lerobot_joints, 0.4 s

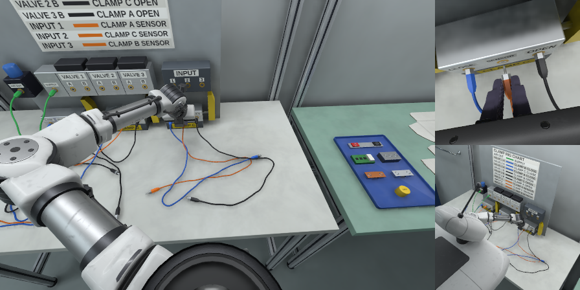R joints -59 99 102 100 -74 -55 -48, 860 92 73, 51 -1 -86, -1 -100 0, 12. Torso joints 664. Base. Head -4 48. Camera 248 -5 603, 67 -5 -74, -7 -100 0
{"j1.pos": -59.2, "j2.pos": 98.7, "j3.pos": 101.5, "j4.pos": 99.9, "j5.pos": -74.2, "j6.pos": -54.8, "j7.pos": -48.2, "grip.pos": 11, "t1.pos": 663.6, "forward.pos": 0.0, "left.pos": 0.0, "turn_left.pos": 0.0, "pan.pos": -4.0, "tilt.pos": 48.0}

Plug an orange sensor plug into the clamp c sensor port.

{"j1.pos": -57.7, "j2.pos": 98.0, "j3.pos": 101.4, "j4.pos": 97.1, "j5.pos": -74.8, "j6.pos": -54.9, "j7.pos": -46.8, "grip.pos": 0, "t1.pos": 663.6, "forward.pos": 0.0, "left.pos": 0.0, "turn_left.pos": 0.0, "pan.pos": -4.0, "tilt.pos": 48.0}
